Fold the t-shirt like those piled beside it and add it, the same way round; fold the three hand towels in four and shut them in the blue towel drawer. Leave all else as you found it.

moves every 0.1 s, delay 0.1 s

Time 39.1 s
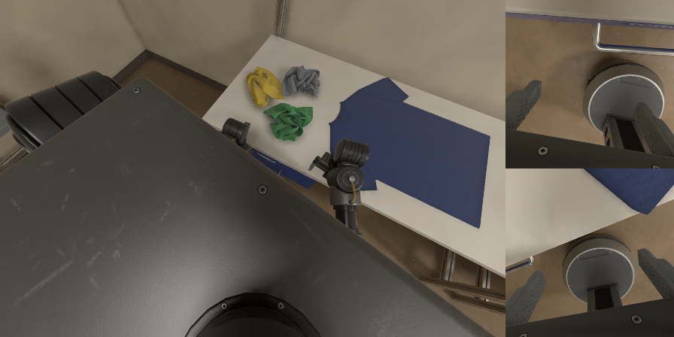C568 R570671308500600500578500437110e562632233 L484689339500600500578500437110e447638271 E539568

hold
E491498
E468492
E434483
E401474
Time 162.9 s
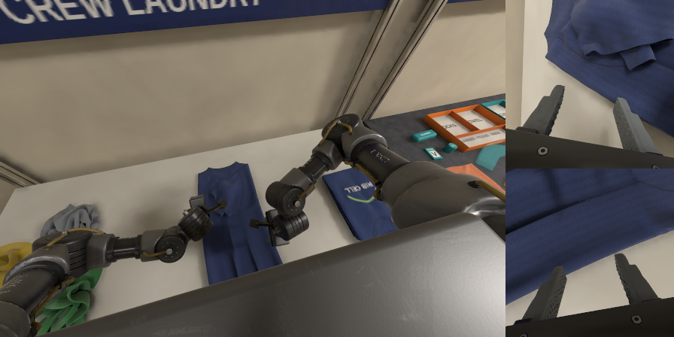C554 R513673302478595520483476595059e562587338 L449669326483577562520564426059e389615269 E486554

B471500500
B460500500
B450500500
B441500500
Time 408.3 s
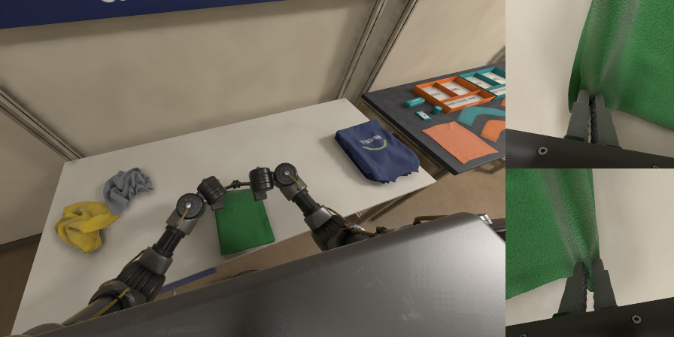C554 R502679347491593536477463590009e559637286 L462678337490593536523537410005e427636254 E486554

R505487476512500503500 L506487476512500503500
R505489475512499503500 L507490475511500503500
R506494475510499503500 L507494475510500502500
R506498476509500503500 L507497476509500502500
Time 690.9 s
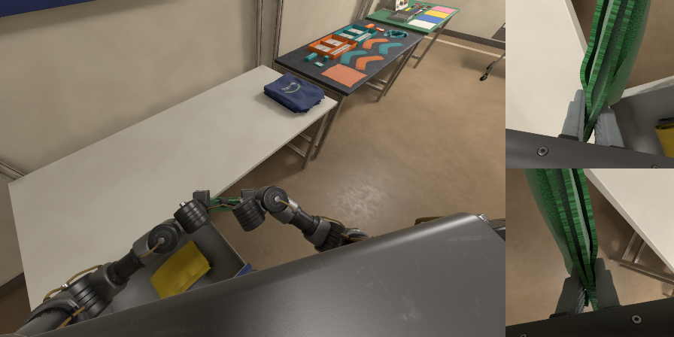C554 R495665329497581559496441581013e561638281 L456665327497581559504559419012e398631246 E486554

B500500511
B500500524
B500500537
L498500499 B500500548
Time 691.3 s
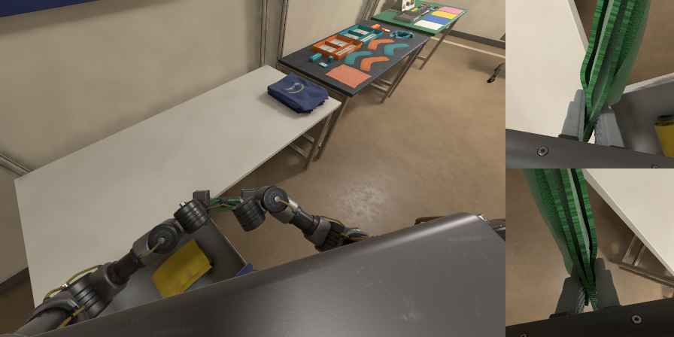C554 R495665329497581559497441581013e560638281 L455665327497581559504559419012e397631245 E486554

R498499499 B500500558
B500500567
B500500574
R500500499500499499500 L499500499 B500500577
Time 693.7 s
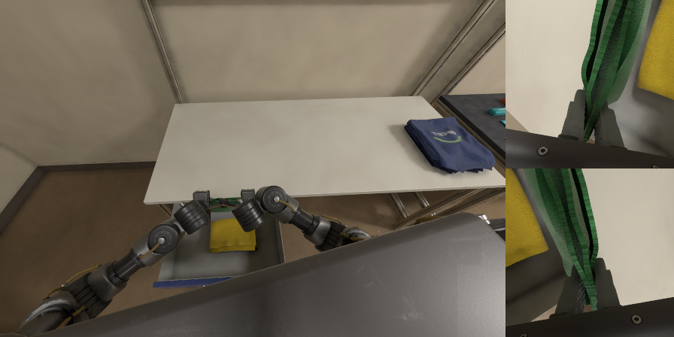C554 R495666329497581559496441581013e561638282 L455666327497581559503559419012e397631246 E486554

R499517501497499500500 L499517500497499499500
R499521501497499500500 L499521500497499499500
R499523502497499500500 L500523500497499500500
R499524503497499500500 L499523501497499500500
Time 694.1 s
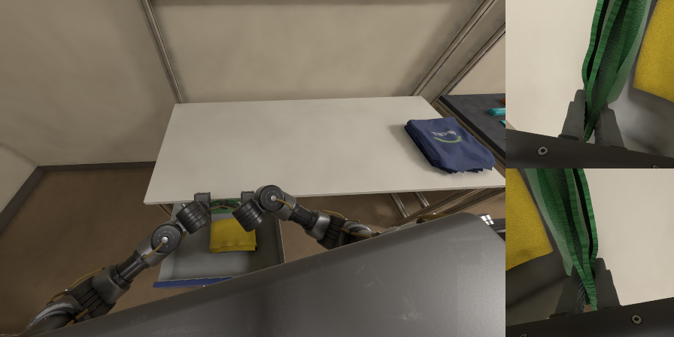C554 R494672329497582556495443582013e563636287 L455672327497583556505556417012e400633243 E486554

R499524503497500500500 L499524503497500500500
R499524504497500500500 L500524503
R500523503497500500500 L500523504498500500500
R500523503497500500500 L500523503
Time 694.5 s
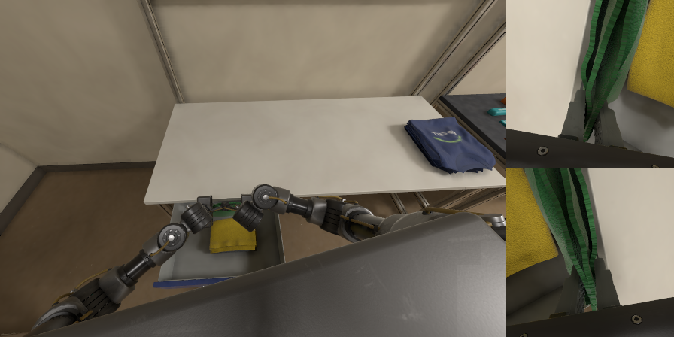C554 R494681330497584554495446584013e564630300 L455681328497585553505553416012e402634243 E486554

R500524500 L500524500498500499500
R500523498498499500500 L500523498
R501522494 L500521494
R501520491 L500520491
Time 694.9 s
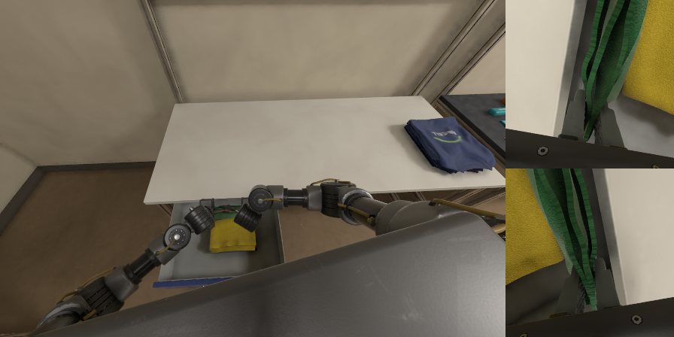C554 R494690331497585552495448585013e563622311 L455691329497586552505552414012e404635243 E486554

R501517485499500500500 L501517485499500500500
R501514482498500500500 L501514481
R501513478 L501512479498500500500
R501513478 L501513479
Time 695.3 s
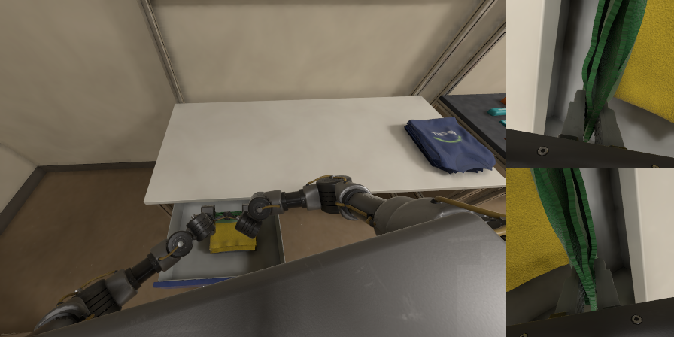C554 R494698326497586551495449586013e561621312 L455697324497586551505551414012e403635242 E486554

R501514480499500500500 L502514480
R501515482498500500500 L501516481499500500500
R501516483 L501517483498499500500
R501517483498499500500 L501518483
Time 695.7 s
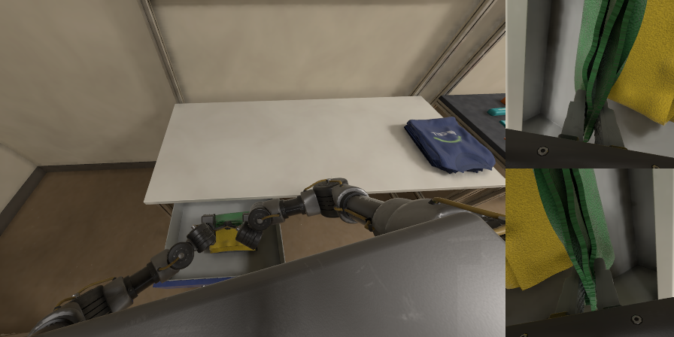C554 R495703319497587550495450587013e560622311 L456703316498587550505550414012e401635239 E486554

R501517483e489501498 L501517483498500500500
R501517483498500500500e489502497 L501517482
R501516483 L501516483
R501516484498500499500 L501516483499500500500
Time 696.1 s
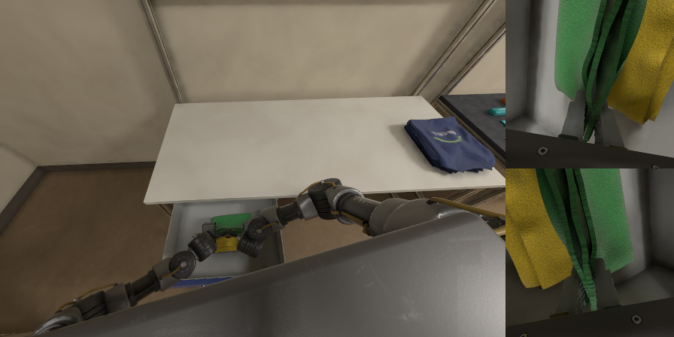C554 R495710312497587548495452587013e556623310 L456709310497588548505548412012e402635236 E486554

R502515487 L501514487
R501512490 L501512490499500500500
R500509493 L501509493
R500506495 L500506495
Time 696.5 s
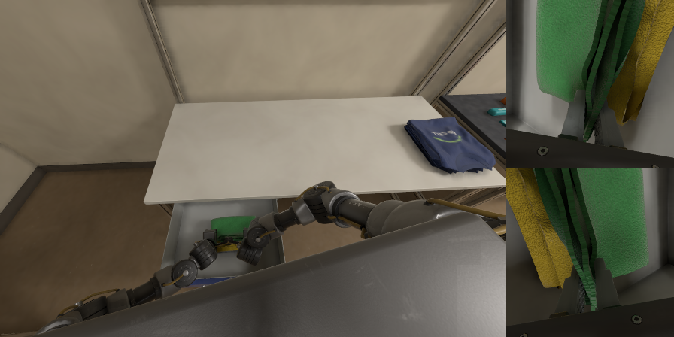C554 R496715307498588547495453588013e553624308 L456715305497588547505547412012e403636234 E486554

hold
hold
hold
R500498498500500500522 L500499499500500500523
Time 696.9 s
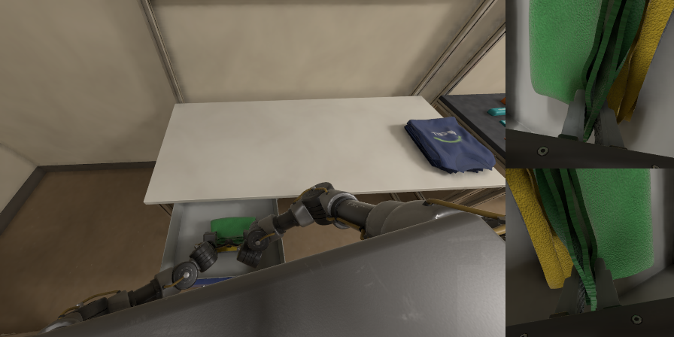C554 R496717306498588547495453588013e552625307 L456717303498588547505547412012e403636233 E486554

R500497497500500500540 L500497498500500500540
R501495496499500500540 L500495496500500500540
R501494496499500500540 L501494495500499500540
R501493495500500500540 L501493495500500500540
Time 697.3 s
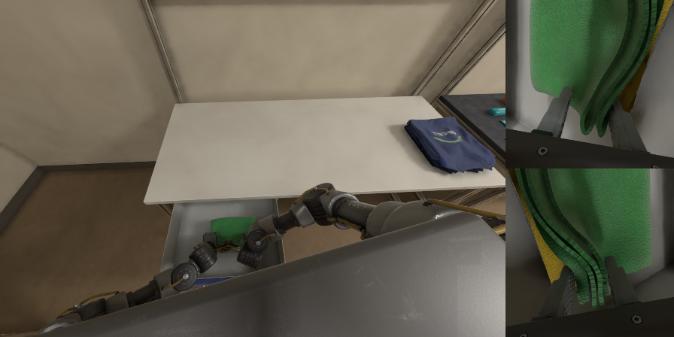C554 R496715305498588547495453588044e553625307 L456715302497588547505547412049e402636233 E486554

R500493495500500500540 L501493495500500500540
R500493495500500500540 L499493495500500500529
R500493495500500500532 L500493495
R500495495 L500495495
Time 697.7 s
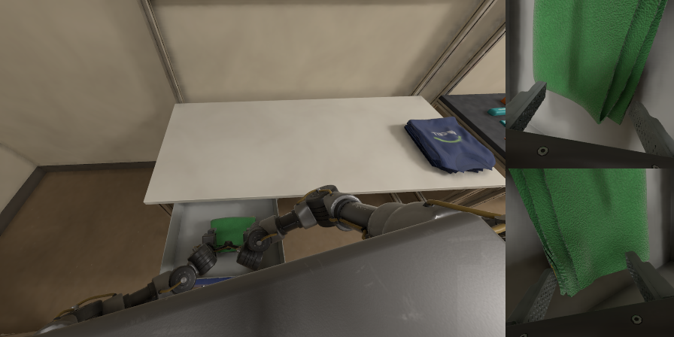C554 R496713303497588547495453588090e555626306 L456713300497588547505547412100e401636232 E486554

R500497495 L501496495
R500497495 L501498495
R501497496 L501498496
L500498498
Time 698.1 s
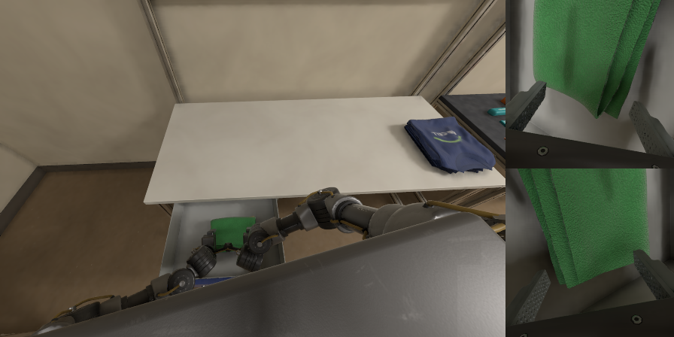C554 R496711301498588547495453588100e556627304 L457711298497588547505547412100e400635231 E486554

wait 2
L500500500
hold
R500499500 L500499499
R500497500 L500495500
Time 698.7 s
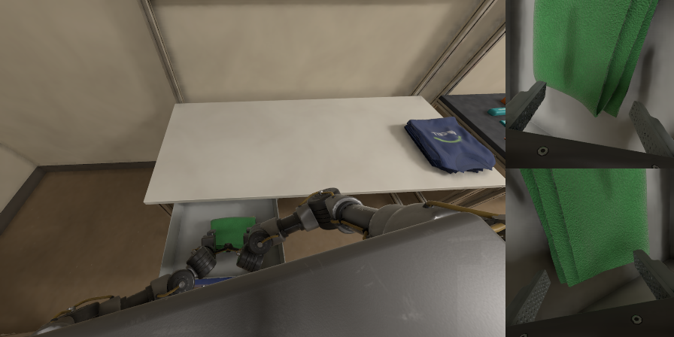C554 R496711300498588547495453588100e556627304 L457711298497588547505547412100e399635231 E486554

R500493500500500500496 L500490500500500500495
R500488500 L500483500
R500483499500500500492 L500476500500500500489
R500478499 L500470500
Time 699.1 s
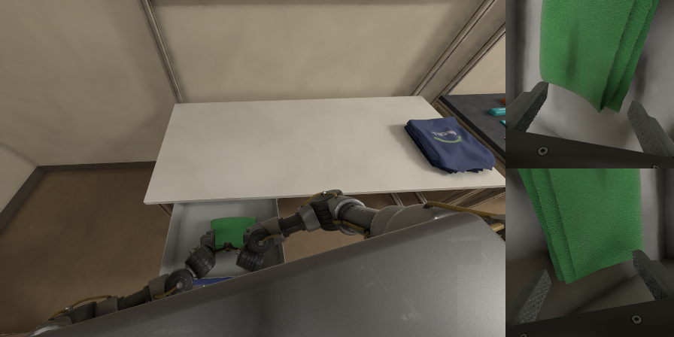C554 R496708300498588547495453588092e558628303 L457706298498588547505547412090e398635231 E486554

R500475499500500500496 L498465498502500500482
R500474500 L495463494505500501500
R500475501501500500495 L491465489506500501479
R502477504 L488473485506500500500e493485537
